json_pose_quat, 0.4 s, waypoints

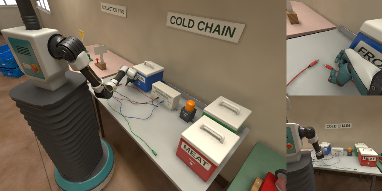R 529 -242 41, 0 38 -93, 100 0 0, 14, tips 17 26 106, 17 68 108, 6 43 74, -10 40 66, -21 39 59. Base. Camera -535 -751 771, 76 25 -60, 34 -94 4
{"arm": {"position": [0.529, -0.242, 0.041], "rotation": [0.136, -0.694, -0.694, -0.135], "gripper": 0.014, "thumb": [0.017, 0.026, 0.106], "index": [0.017, 0.068, 0.108], "middle": [0.006, 0.043, 0.074], "ring": [-0.010, 0.040, 0.066], "little": [-0.021, 0.039, 0.059]}, "base": [0.000, 0.000, 0.000]}

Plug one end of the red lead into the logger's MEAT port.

{"arm": {"position": [0.532, -0.230, -0.006], "rotation": [0.134, -0.713, -0.675, -0.139], "thumb": [0.017, 0.027, 0.106], "index": [0.017, 0.068, 0.107], "middle": [0.006, 0.044, 0.074], "little": [-0.021, 0.039, 0.060]}}
